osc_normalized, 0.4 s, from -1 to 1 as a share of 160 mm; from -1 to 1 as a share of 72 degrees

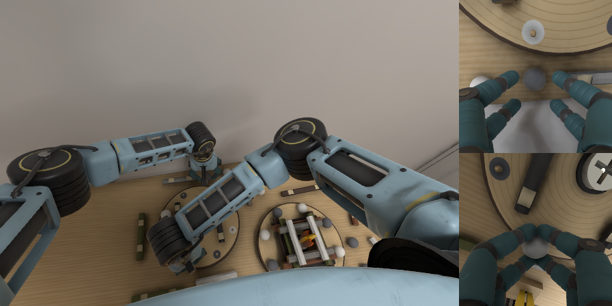R 220 81 821, 0 -1 -100, 40 -91 1, 0, tips 20 -6 130, 19 9 130, -19 7 130, -19 -6 130. L 480 1 804, 7 0 -100, 11 99 1, 34, tips 18 25 131, 19 -25 131, -19 -25 131, -19 25 131. Base. Camera 123 -12 1462, 54 -11 -84, -19 -98 0

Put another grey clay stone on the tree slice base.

[-0.010, 0.021, -0.020, 0.000, 0.000, 0.004, 1.00, 0.000, 0.000, 0.000, 0.000, 0.000, 0.000, 0.000, 0.000, 0.000, 0.000, 0.000, 0.000, 0.000, 0.000, 0.000, 0.000, 0.000, 0.000, 0.38, 0.000, 0.000, 0.000, 0.000, 0.000, 0.000, 0.000, 0.000, 0.000, 0.000, 0.000, 0.000, 0.000, 0.000, 0.000]
